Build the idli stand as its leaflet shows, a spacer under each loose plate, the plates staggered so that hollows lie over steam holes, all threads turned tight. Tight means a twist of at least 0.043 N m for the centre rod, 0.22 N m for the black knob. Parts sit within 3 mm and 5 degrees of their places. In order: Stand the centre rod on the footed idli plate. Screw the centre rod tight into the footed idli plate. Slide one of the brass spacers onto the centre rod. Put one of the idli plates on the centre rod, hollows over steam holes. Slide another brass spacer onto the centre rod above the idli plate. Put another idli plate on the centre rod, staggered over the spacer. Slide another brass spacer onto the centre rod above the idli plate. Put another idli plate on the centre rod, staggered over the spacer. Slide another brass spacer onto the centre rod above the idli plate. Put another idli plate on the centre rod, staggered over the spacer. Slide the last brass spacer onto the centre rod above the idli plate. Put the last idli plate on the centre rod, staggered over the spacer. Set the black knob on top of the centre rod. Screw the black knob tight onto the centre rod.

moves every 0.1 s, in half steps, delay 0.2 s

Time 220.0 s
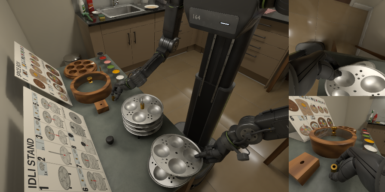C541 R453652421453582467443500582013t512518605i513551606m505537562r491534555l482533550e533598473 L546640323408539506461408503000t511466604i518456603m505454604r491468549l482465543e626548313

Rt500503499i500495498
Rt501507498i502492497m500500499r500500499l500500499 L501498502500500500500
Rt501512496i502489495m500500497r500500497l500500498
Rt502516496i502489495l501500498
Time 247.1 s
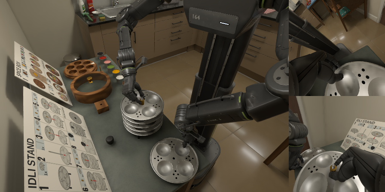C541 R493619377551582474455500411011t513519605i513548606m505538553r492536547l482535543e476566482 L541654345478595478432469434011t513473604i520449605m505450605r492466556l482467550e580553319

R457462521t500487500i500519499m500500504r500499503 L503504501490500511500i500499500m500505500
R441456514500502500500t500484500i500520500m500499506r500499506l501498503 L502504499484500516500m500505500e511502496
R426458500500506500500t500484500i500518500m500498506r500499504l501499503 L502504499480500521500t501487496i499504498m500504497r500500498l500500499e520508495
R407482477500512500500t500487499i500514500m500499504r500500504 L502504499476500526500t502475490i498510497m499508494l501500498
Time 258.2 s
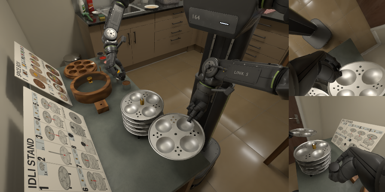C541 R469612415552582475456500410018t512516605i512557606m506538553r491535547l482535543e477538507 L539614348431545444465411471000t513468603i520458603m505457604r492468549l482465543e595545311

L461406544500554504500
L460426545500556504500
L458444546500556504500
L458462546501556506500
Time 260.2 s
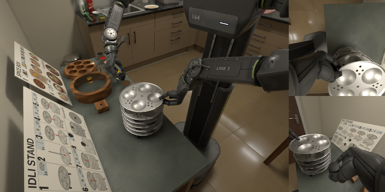C541 R469612415552582475456500410018t512516605i512557606m506538553r491535547l482535543e477538508 L516613372413540528460409507000t513468603i520458603m505457604r492468549l482465543e581536312

hold
hold
hold
hold
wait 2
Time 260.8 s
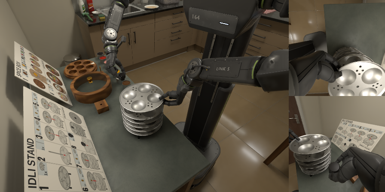C541 R469612415552582475456500410018t512516605i512557606m506538553r491535547l482535543e477538508 L516613372413540528460409507000t513468603i520458603m505457604r492468549l482465543e581536312

L504498500
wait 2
L503502501502500503500
L503506501502500508500
L503510501
L503510501
L503508501502502503500
L503508501
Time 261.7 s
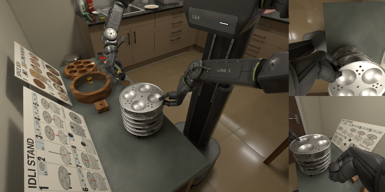C541 R469612415552582475456500410018t512516605i512557606m506538553r491535547l482535543e477538508 L516614372412538529462408506000t513468603i520458603m505457604r492468549l482465543e583538312

L503508501
L503508501
L504508500
L504508500
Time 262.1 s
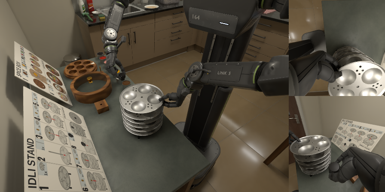C541 R469612415552582475456500410018t512516605i512557606m506538553r491535547l482535543e477538508 L516616373412537530463407506000t513468603i520458603m505457604r492468549l482465543e583539313

L504508500
L504508500
L504506500
hold
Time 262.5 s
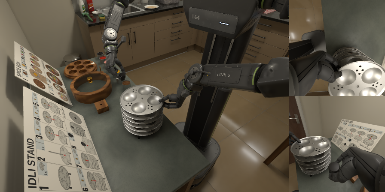C541 R469612415552582475456500410018t512516605i512557606m506538553r491535547l482535543e477538508 L516617372412537530463407506000t513468603i520458603m505457604r492468549l482465543e583541313

hold
hold
hold
hold
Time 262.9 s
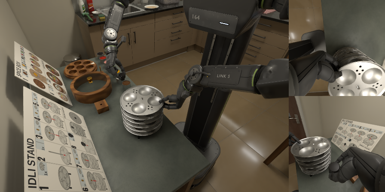C541 R469612415552582475456500410018t512516605i512557606m506538553r491535547l482535543e477538508 L516618372412537530463407506000t513468603i520458603m505457604r492468549l482465543e583541313

hold
L502500499
hold
hold
L503500501
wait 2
R511480487498494501500
R520464474498488501500
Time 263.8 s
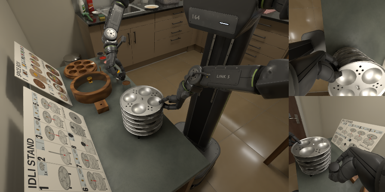C541 R469612415552582475456500410018t512516605i512557606m506538553r491535547l482535543e477538508 L516618372412537530463407506000t513468603i520458603m505457604r492468549l482465543e583541313

R528456457500476500500
R535458446500468500500e482526466
R541466436500462500500
R543472432500458500500
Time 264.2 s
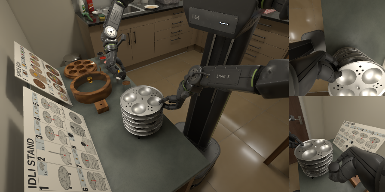C541 R471608412553582477461500408018t512516605i512557606m506538553r491535547l482535543e477538507 L516618372412537530463407506000t513468603i520458603m505457604r492468549l482465543e583541313

R545478431501458502500
R545482431499458503500
R547486430498458501500
R547490430498458501500
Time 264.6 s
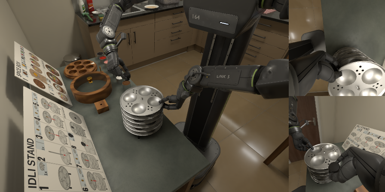C541 R478603402557582490482500402018t512516605i512557606m506538553r491535547l482535543e473546499 L516618372412537530463407506000t513468603i520458603m505457604r492468549l482465543e583541313

R547492430500458500500
R547496430500458500500
R548500432501456502500
R544504434499458503500e490530394
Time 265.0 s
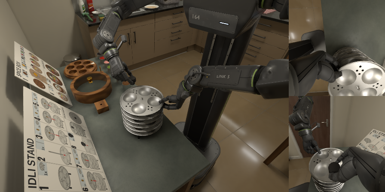C541 R485602392558582503505500400018t512516605i512557606m506538553r491535547l482535543e470554486 L516618372412537530463407506000t513468603i520458603m505457604r492468549l482465543e583541313

R541508440499460503500
R536512448498464501500
R528518462500474500500
R520520474500484500500
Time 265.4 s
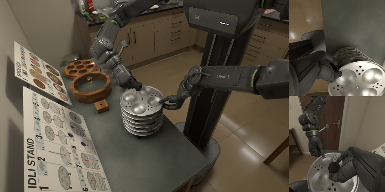C541 R491603382555582516528500404018t512516605i512557606m506538553r491535547l482535543e469560470 L516618372412537530463407506000t513468603i520458603m505457604r492468549l482465543e583541313

R513516487
hold
hold
R503500501
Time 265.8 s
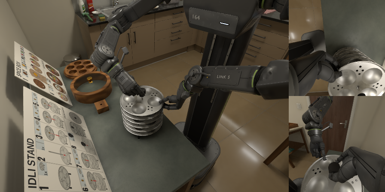C541 R495606377553582523539500408018t512516605i512557606m506538553r491535547l482535543e470562461 L516618372412537530463407506000t513468603i520458603m505457604r492468549l482465543e583541313

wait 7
R501500502
hold
hold
hold
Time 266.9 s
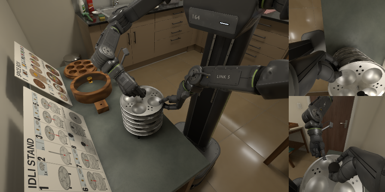C541 R495606376553582523540500408018t512516605i512557606m506538553r491535547l482535543e470563460 L516618372412537530463407506000t513468603i520458603m505457604r492468549l482465543e583541313

R501502502502498499500
R500506500503498498500
R500510500
R500512500
R501510502
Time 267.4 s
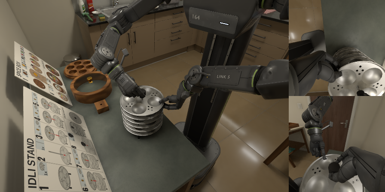C541 R495607376553581524540500408018t512516605i512557606m506538553r491535547l482535543e470563460 L516618372412537530463407506000t513468603i520458603m505457604r492468549l482465543e583541313

hold
R503504501
R503504501
R503506501
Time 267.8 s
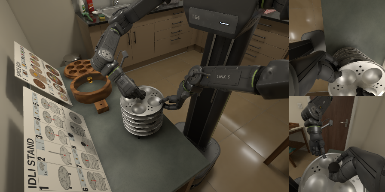C541 R495609376553581524540501409018t512516605i512557606m506538553r491535547l482535543e470564459 L516618372412537530463407506000t513468603i520458603m505457604r492468549l482465543e583541313

hold
R503504501
R503502501
hold
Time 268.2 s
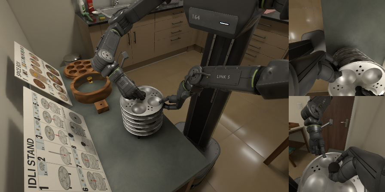C541 R495610376553581524540501409018t512516605i512557606m506538553r491535547l482535543e471564459 L516618372412537530463407506000t513468603i520458603m505457604r492468549l482465543e583541313

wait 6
R501500502500508500500
R499500503500518500500
R500500504500530500500
R499500505500540500500
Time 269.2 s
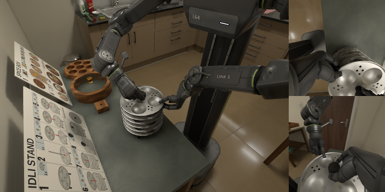C541 R495610376554581524540501408018t513516605i512557605m506538553r491535547l482535543e471564459 L516618372412537530463407506000t513468603i520458603m505457604r492468549l482465543e583541313

R500502507500546500500t500514497i502489497r500501499
R500502507500548500500
R500502507500550500500
R501500506499550498500e500486551
